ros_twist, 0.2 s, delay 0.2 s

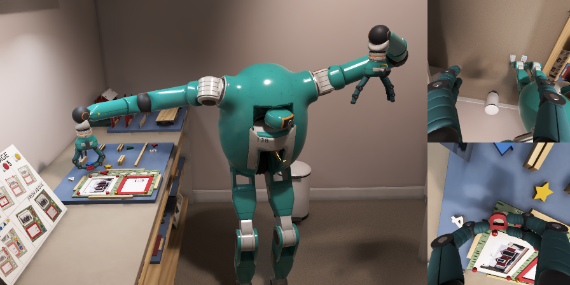R 39 -765 53, 0 2 -100, -32 95 1, 25, tips 0 -22 130, 12 19 131, -12 19 131. L 268 348 335, 0 0 -100, 0 -100 0, 126, tips 0 75 145, 12 -74 147, -12 -74 147. Base. Camera 1666 -434 745, -93 11 -35, 13 99 -3

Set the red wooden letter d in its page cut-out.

right_twist: {linear: {x: 0.008, y: 0.013, z: -0.028}, angular: {x: 0.05, y: -0.01, z: -0.42}}
right_gripper: {position: 0.010}
right_thumb: {thumb_x: 0.000, thumb_y: 0.000, thumb_z: 0.000}
right_index: {index_x: 0.000, index_y: 0.000, index_z: 0.000}
right_middle: {middle_x: 0.000, middle_y: 0.000, middle_z: 0.000}
left_twist: {linear: {x: 0.000, y: 0.000, z: 0.000}, angular: {x: 0.00, y: 0.00, z: 0.00}}
left_gripper: {position: 0.126}
left_thumb: {thumb_x: 0.000, thumb_y: 0.000, thumb_z: 0.000}
left_index: {index_x: 0.000, index_y: 0.000, index_z: 0.000}
left_middle: {middle_x: 0.000, middle_y: 0.000, middle_z: 0.000}
cmd_vel: {linear: {x: 0.000, y: 0.000}, angular: {z: 0.00}}
